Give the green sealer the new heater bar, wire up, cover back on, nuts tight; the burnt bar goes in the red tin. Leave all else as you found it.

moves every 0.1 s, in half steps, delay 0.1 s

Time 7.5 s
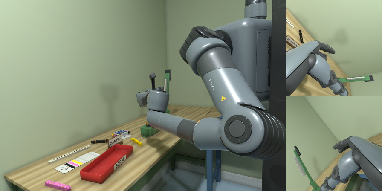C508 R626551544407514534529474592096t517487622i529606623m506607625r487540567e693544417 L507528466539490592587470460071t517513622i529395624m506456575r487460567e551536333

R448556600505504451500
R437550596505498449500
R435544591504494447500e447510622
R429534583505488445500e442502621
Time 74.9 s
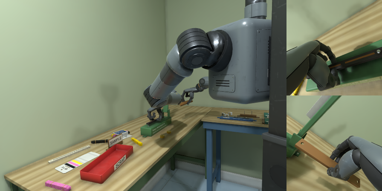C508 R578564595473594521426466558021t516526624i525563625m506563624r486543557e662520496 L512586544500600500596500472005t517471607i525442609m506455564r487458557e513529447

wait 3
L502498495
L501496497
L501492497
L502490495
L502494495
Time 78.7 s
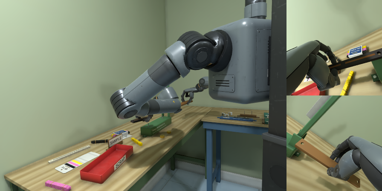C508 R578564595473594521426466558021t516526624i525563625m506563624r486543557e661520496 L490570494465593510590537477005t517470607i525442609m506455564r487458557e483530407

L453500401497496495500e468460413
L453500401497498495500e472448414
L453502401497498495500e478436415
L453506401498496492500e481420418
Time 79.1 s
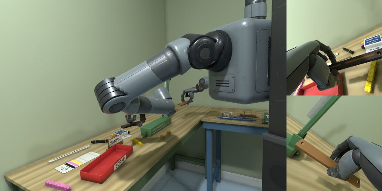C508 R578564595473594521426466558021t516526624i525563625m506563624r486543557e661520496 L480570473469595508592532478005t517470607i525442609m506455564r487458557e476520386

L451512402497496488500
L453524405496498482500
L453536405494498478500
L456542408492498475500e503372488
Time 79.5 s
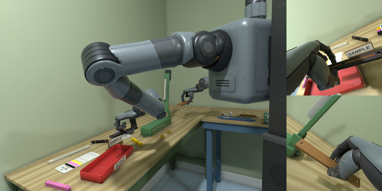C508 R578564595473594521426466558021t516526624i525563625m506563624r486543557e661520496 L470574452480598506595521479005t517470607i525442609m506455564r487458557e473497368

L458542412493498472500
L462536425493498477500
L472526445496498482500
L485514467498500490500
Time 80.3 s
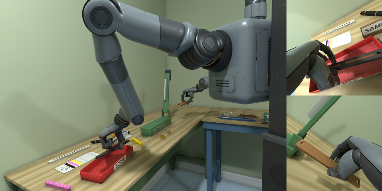C508 R578564595473594521426466558021t516526624i525563625m506563624r486543557e661520496 L461584433500600500598500480005t517470607i525442609m506455564r487458557e476465370

Lt501497499m500500499r500499499
L502500495
hold
Li499510494
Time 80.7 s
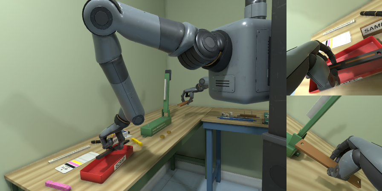C508 R578564595473594521426466558021t516526624i525563625m506562624r486543557e661520496 L461584433500600500598500480006t517471607i525442609m506455563r486457556e476466370

L502498495
hold
hold
L493504494509496496500
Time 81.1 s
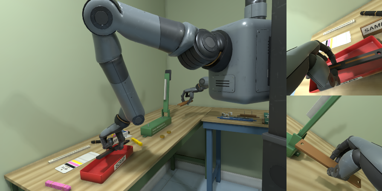C508 R578564595473594521426466558021t516526624i525563625m506562624r486543557e661520496 L461584433500600500598500480006t517471607i525442609m506455563r486457556e476465370

L482512495519494493500
L471520494527490492500
L468528493528488489500
L475538494523492491500
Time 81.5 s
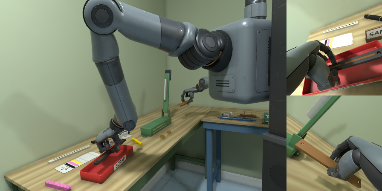C508 R578564595473594521426466558021t516526624i525563625m506562624r486543557e661520496 L457587433505599515599498485006t517471607i525442609m506455563r486457556e476465370

L486542493514496496500
L495538494
L499528498
L501518497503500501500
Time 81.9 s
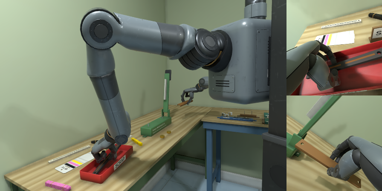C508 R578564595473594521426466558021t516526624i525563625m506562624r486543557e661520496 L454595433508597524599495488006t517471608i525442609m506455563r486457556e475475365

L501514497
L500510496
hold
hold
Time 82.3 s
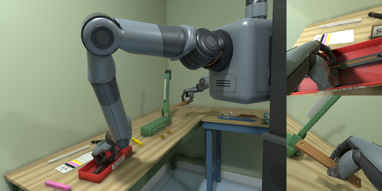C508 R578564595473594521426466558021t516526624i525563625m506562624r486543557e661520496 L454597433506597525599497487006t517471608i525443609m506455563r486457556e475479364

Lt501498499i500505497
Lt500500499i500501500
L500504496t500501500i500499500
L500502496t500502500i500498500
L500500496t500503500i500497499
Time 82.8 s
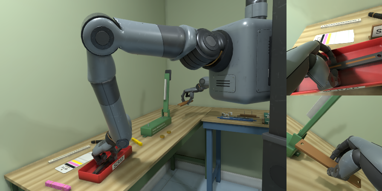C508 R578564595473594521426466558021t516526624i525563625m506562624r486543557e661520496 L454597433506597525599497488006t517471607i525443609m506455563r486457556e475479364

L500492496t500504500i500496499
L500470496t500507501i501490500m500501504r500502504
L496448497497500499500t500507500i501490500m500502507r500503506
L478434510497506508500t500503500i501494500m500501508r500502507
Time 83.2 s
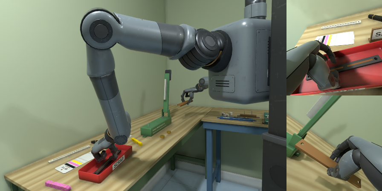C508 R578564595474594521426466558021t516526624i525563625m506562624r486543557e661520496 L453593434507597525599496488014t517476608i526436609m506456565r487458558e475475365

L458430529499514516500t500498500i500499500m500500506r500501506
L442440541499522521500t500496500i500502500m500499505r500500505
L429454547498524523500
L426464549499524525500t500498500
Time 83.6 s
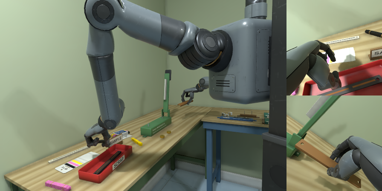C508 R578564595473594521426466558021t516526624i525563625m506562624r486543557e661520496 L443580441498597522597507476014t517475608i526433609m506456573r487460566e477462371

L423474548498524528500m500500501
L424494549499526529500
L427516550500524529500
L425530551500524529500
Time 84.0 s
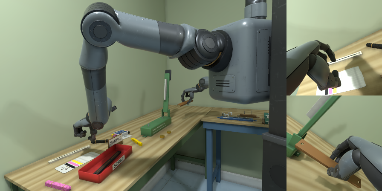C508 R578564595473594521426466558021t516526624i525563625m506562624r486543557e661520496 L426577453483596521588524458012t517474608i526434608m506456575r487460566e475472368

L428536550499524527500
L442534541500520522500e500616522
L459528531501516517500e501586530
L481516516e502554523
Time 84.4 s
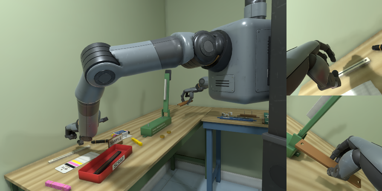C508 R578564595474594521426466558021t516526624i525563625m506562624r486543557e661520496 L411583463471593524575537445012t517474608i526434608m506456575r487460566e474497367

L496506502502502504500
R502498495501500502500
L504502494500500500500
R502500495
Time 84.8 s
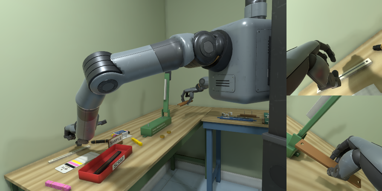C508 R578564595473594521426466558021t516526624i525563625m506562624r486543557e661520496 L409584465469592525572540443012t517474608i526434608m506456575r487460566e474503368

hold
L500500496t500502500i500498501
L496504495497496495500
L492510497492490488500i500498500
L488516499490486483500
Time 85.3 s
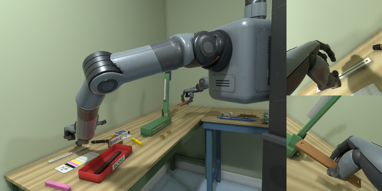C508 R578564595473594521426466558021t516526624i525563625m506562624r486543557e661520496 L409585465470592524573539443013t517474608i526433609m506456575r487460566e474502369

L485520501488484479500
L484522499486484480500
L483522497486484480500
L483524497485484478500
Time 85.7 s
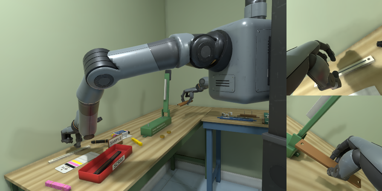C508 R578564595473594521426466558021t516526624i525563625m506562624r486543557e661520496 L405589465482598512584522450015t517475608i526432609m506456575r487460566e471499377

L484526499488484479500
L486528498490486483500
L492528497492488488500
L499524498495494494500
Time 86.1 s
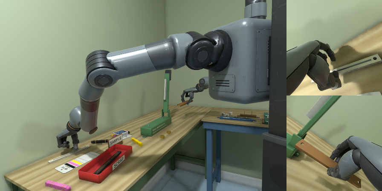C508 R578564595473594521426466558021t516526624i525563625m506562624r486543557e661520496 L401595464497600502591504459015t517475608i526432609m506456575r487460566e470500386

L503522496
L502518495
L505514496
hold
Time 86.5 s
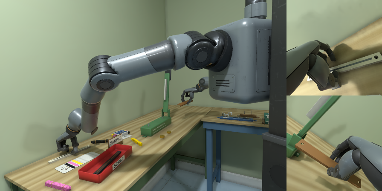C508 R578564595473594521426465558021t516526624i525563625m506562624r486543557e661520496 L401599464500600500592500461015t518475607i526432609m506456575r487460566e470503389

L503512496
Lt500502502
Rt502512498i499493498m500495499
L503508496
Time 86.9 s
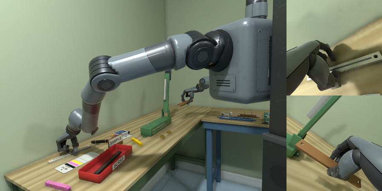C508 R578564595473594521426465558021t516526624i525563625m506562624r486543557e661520496 L401599464500600500592500461014t517475606i526432609m506456575r487460566e470503390

L505490497502502504500t499502503
L508470498503504507500t499503503
L512458497510510515500t500501501
L518460496515516522500t500500499
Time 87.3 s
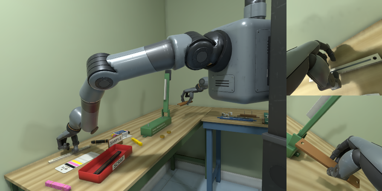C508 R578564595473594521426466558021t517526624i525562625m506562625r486543557e661520496 L402595465496600502591504459016t517477609i526432609m506456575r487460566e470501387

L522470496516518524500
L522476496516518524500t500499499
L521480497516518525500
L520480495516518524500e509526476
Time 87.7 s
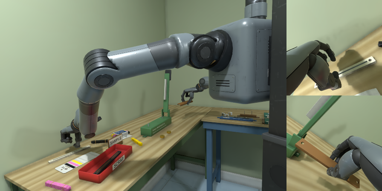C508 R578564595473594521426465558021t517526624i525562625m506562625r486543557e661520496 L405588466479597514582525448016t517476608i526432609m506456575r487460566e471500377

L517484494514514520500
L511486495511512515500
L506496495506506508500
hold
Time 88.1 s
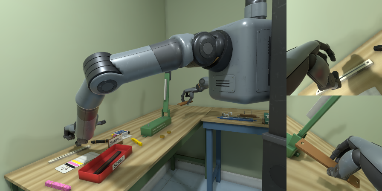C508 R578564595473594521426465558021t517526624i525562625m506562625r486543557e661520496 L408584466468592525572540443015t517476608i526432609m506456575r487460566e473503370

hold
hold
L498504496497496495500
L494510496494492487500
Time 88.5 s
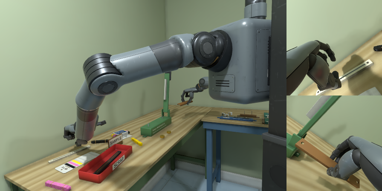C508 R578564595473594521426466558021t517526624i525562625m506562625r486543557e661520496 L408585466468592525572540443015t517476608i526432609m506456575r487460566e474504370

L489516496490488483500
L487520495487484477500
L487520495485482478500
L487520495485484478500
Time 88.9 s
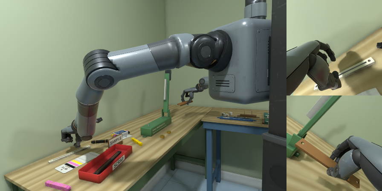C508 R578564595473594521426466558021t517526624i525562625m506562625r486543557e661520496 L405588466478596516581527448015t517476608i526432609m506456575r487460566e471500376

L486524493485482478500
L486526493487482477500
L491528495489486481500
L494526496491490486500
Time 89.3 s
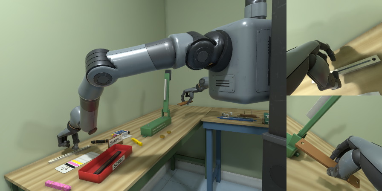C508 R578564595473594521426466558021t517526624i525562625m506562625r486543557e661520496 L402594464496600504591505458015t517476608i526432609m506456575r487460566e470499385

L500526496495494494500
L502522495
Rt500512497m500495497 L505518496
L503512496
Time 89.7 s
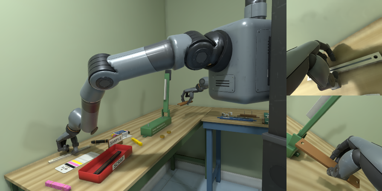C508 R578564595473594521426466558021t517526624i525562625m506562625r486543557e662520496 L401599464500600500592500461015t517476608i526432609m506456575r487460566e470502390

L503508496
hold
hold
hold
L505476497501500502500
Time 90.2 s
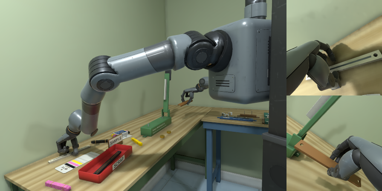C508 R578564595473594521426466558021t515525624i525562624m506563624r486543557e661520496 L401600464500600500592500461015t517476608i526432609m506456575r487460566e470503390

L508452498504502505500
L514448498509510514500
L521458497512516521500
Rt502512497 L522468496516518525500
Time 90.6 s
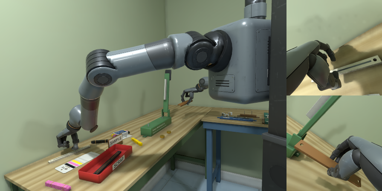C508 R578564595473594521426466558021t515525624i525562624m506563624r486543557e661520496 L402594464497600502591503460015t517476608i526432609m506456575r487460566e470498385

L521476497516518525500
R502500495 L521480497516518525500e508518474
L521480497516520524500
L517484494514516520500
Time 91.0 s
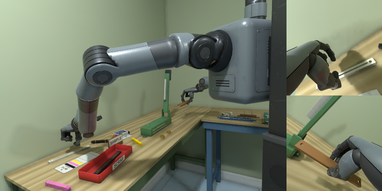C508 R578564595473594521426465558021t516525624i525562624m506563624r486543557e661520496 L405587466479597514583525449015t517476608i526432609m506456575r487460566e471498376

L512490492511512515500
L506494495506506508500
hold
hold
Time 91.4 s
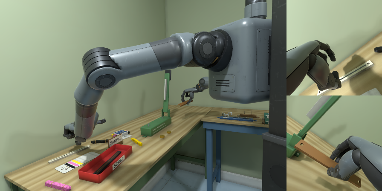C508 R578564595473594521426465558021t516525624i525562624m506563624r486543557e661520496 L408583466468591525572540443015t517476608i526432609m506456575r487460566e473500371

hold
L498506496497496495500
L493514494494492487500
L489518496490488483500
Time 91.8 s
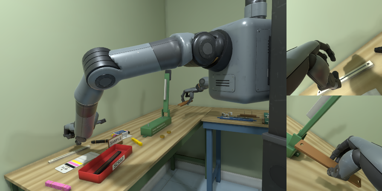C508 R578564595473594521426465558021t516525624i525562624m506563624r486543557e661520496 L408583466469592524573539444015t517476608i526432609m506456575r487460566e473500371

L488522497488484479500
L485524496487482477500
L485526496485484478500
L485528496485484478500
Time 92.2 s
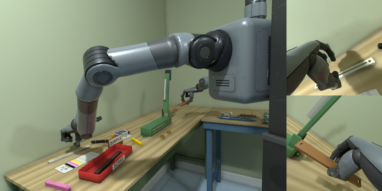C508 R578564595473594521426466558021t516525624i525562624m506563624r486543557e661520496 L404588465482597514584523450015t517476608i526432609m506456575r487460567e471498378

L486530493485482478500
L491530495489486481500
L496528497492490488500
L497526495495494494500
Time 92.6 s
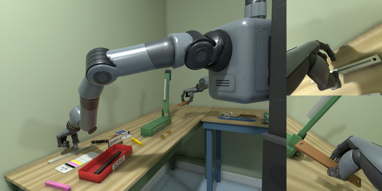C508 R578564595473594521426466558021t516525624i525562624m506563624r486543557e662520496 L401595464497600503591504459015t517476608i526432609m506456575r487460567e469498388

L501524493
L503518496
L503514496
hold
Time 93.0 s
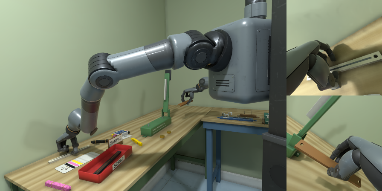C508 R578564595473594521426466558021t516525624i525562624m506563624r486543557e662520496 L401599464501600500592500461015t517476608i526432609m506456575r487460567e470501391

Rt503512498m500495499
hold
hold
L505476497502500504500
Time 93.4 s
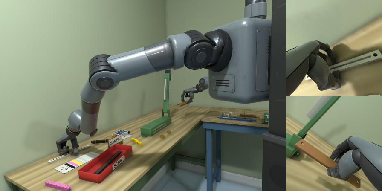C508 R578564595473594521426466558021t517525624i525562624m506562624r486543557e661520496 L401600464500600500592500461015t517476608i526432609m506456575r487460566e470502391

L507452497503502507500
L514448496507508514500
L521458497512516521500
L523468498516518524500
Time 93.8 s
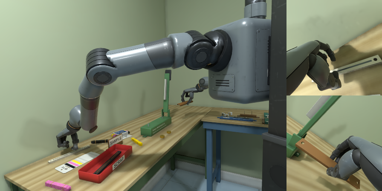C508 R578564595473594521426466558021t517525624i525562625m506562624r486543557e661520496 L402593464494600503591506459015t517476608i526432609m506456575r487460566e469497386

Rt500512497m500496498 L522476496516518525500
L522480496516520525500
L520480495516520524500e507520477
L515484495514516520500
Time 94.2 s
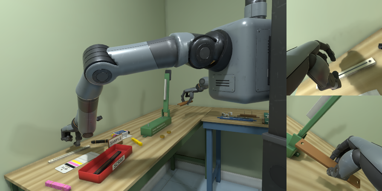C508 R578564595473594521426466558021t516525624i525562625m506562624r486543557e661520496 L405586466477596516581528448015t517476608i526432609m506456575r487460566e471497376

L511488495511512515500
L506496495506506508500
hold
hold
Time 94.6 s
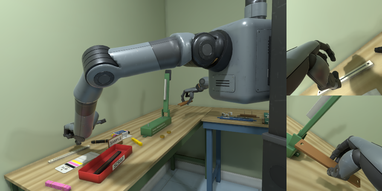C508 R578564595473594521426466558021t516526624i525562625m506563624r486543557e661520496 L408583466468591525572540443015t517476608i526432609m506456575r487460567e472499372

L502500495
L502502495499500498500
L497506495497496493500
L493512494494490487500
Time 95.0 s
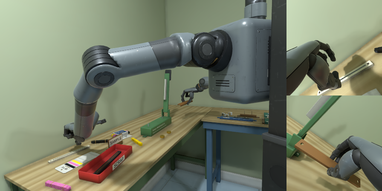C508 R578564595473594521426466558021t516526624i525562625m506563624r486543557e662520496 L408583466468591525572541443015t517476608i526432609m506456575r487460567e472499372

L488518497490486483500
L486522498488484479500
L486522498487484477500
L485526496485484478500
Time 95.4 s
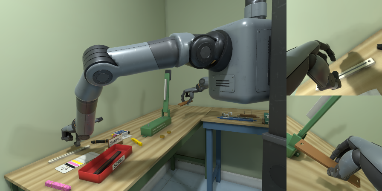C508 R578564595473594521426466558021t516526624i525562625m506563624r486543557e662520496 L405587466478596516581527448015t517476608i526432609m506456575r487460566e471497377

L484528494485482478500
L486530493485482478500
L489528496489486481500
L494528496491490486500
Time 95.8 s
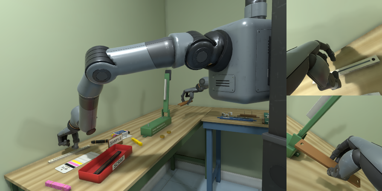C508 R578564595473594521426466558021t516526624i525562625m506563624r486543557e662520496 L402593464494600504590508457015t517476608i526432609m506456575r487460567e469497386

L497526495495494494500
L502524495
L504520494
L505514496
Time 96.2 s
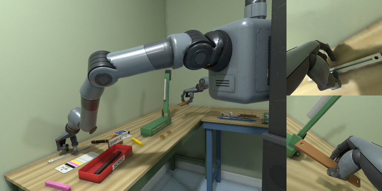C508 R578564595473594521426466558021t516526624i525562625m506563624r486543557e662520496 L401598464500600500592500461015t517476608i526432609m506456575r487460567e469500392

hold
L504502498
hold
hold
